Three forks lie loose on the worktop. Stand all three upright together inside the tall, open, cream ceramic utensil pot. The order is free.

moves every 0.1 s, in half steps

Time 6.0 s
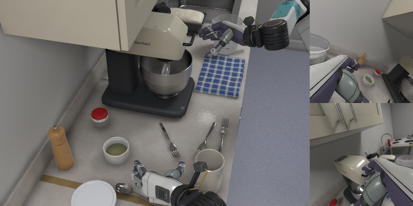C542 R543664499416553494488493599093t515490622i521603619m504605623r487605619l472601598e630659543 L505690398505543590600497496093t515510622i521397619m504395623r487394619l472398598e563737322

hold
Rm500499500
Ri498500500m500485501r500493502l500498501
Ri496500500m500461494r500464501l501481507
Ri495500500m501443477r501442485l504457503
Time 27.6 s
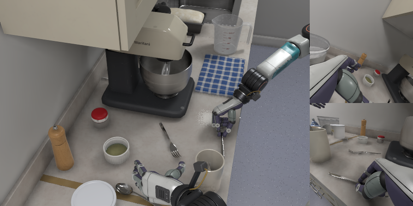C542 R563748479496584446400500507000t516542621i516559622m506537586r491531577l482532569e656695551 L505689398505543590600497496093t515510622i521397619m504395623r487394619l472398598e563736322

Rt501513494i502487496m500498496r500499496
Rt501512496i502489497m500498496r500499496l502500496
Rt500507498i500495499m500498496r500499496l502500496
Rm500498496r500499496l501499496
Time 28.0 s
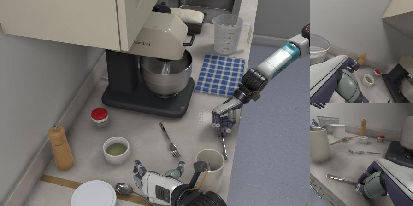C542 R563748479496584446400500507000t515541622i516559622m506536583r492530573l484531563e656695551 L505689398505543590600497496093t515510622i521397619m504395623r487394619l472398598e563736322

Rm501498496r500499496l501499496
Rt501508497m501499496r500499496
Rm500499496r500499496l500500498
Rm500499496r500499496
Rm500499496l500501499
Rm500499496r500500497
Rm500499496
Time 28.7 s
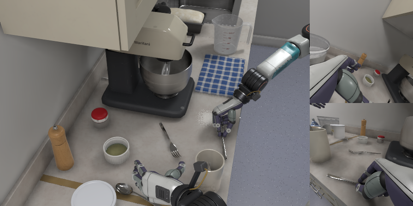C542 R563748479496584446400500507000t515541622i516559622m506535578r492528567l483531559e656695551 L505689398505543590600497496093t515510622i521397619m504395623r487394619l472398598e563736322

Rm500499496r500501498
hold
Rm501499497r500501498l501500500
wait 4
R500492500
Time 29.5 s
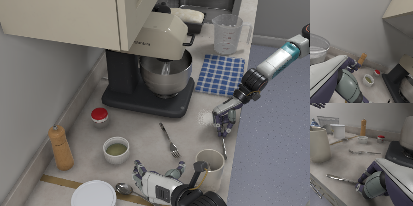C542 R563748479496584446400500507000t515541622i516559622m507533572r492529565l483531558e656695551 L505689398505543590600497496093t515510622i521397619m504395623r487394619l472398598e563736322

R500484500
R500472498502498502500
R499460496503494504500
R499446492505488509500
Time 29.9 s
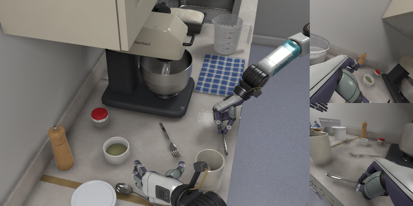C542 R563742479496585447400498505000t515541622i516559622m507533572r492529565l483531558e657693551 L505689398505543590600497496093t515510622i521397619m504395623r487394619l472398598e563736322

R498438488510482515500
R496432484515478518500
R496432482515474520500t502509497i501493498m500499499r499500498
R496432482515472522500t502511496i501492498m500499498e488476500
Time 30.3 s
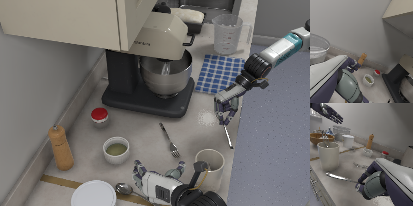C542 R562728476493589454402486488000t515542622i516559622m507533572r492529565l483531558e656690551 L505689398505543590600497496093t515510622i521397619m504395623r487394619l472398598e563736322

R496430482515472522500t503512495i502489497
R496430482515472520500t502513495i502487496
R494432483515474520500t502514494i502485496r500500498l501500500
R494432483515474522500t502516493i502484495
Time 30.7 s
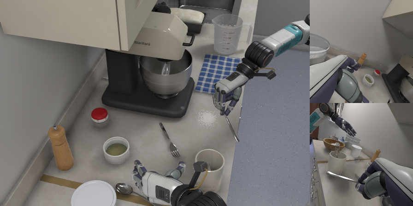C542 R561713473487592463410473466000t516542622i516559622m507533571r492529565l483531557e652685551 L505689398505543590600497496093t515510622i521397619m504395623r487394619l472398598e563736322

R496430482515472522500
R498432482515472520500t503517492r500500498
R495434480515472520500e475474497
R493438479515472522500
